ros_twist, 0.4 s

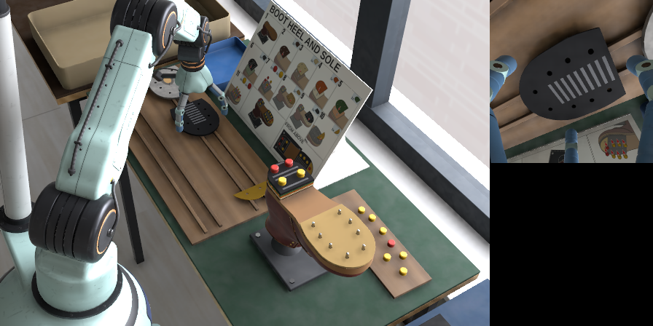R 399 416 844, 0 1 -100, 86 50 1, 134, tips 0 -75 147, 65 38 147, -65 37 147. Base. Camera -129 -738 1947, 35 60 -72, 86 -50 1

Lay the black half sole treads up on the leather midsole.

twist: {linear: {x: 0.000, y: 0.000, z: -0.037}, angular: {x: 0.00, y: 0.00, z: 0.00}}
gripper: {position: 0.134}
thumb: {thumb_x: 0.000, thumb_y: 0.000, thumb_z: 0.000}
index: {index_x: 0.000, index_y: 0.000, index_z: 0.000}
middle: {middle_x: 0.000, middle_y: 0.000, middle_z: 0.000}
cmd_vel: {linear: {x: 0.000, y: 0.000}, angular: {z: 0.000}}
